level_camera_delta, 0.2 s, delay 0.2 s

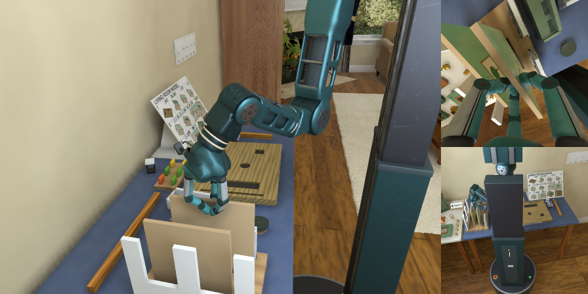R -41 419 544, 0 100 0, 96 0 27, 4, tips 0 -7 149, 15 9 153, -5 3 151. Base. Camera 631, -2 44 90, 100 5 0

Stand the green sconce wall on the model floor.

R492445512495512507510t500515491i471483479m525486479 B500500500
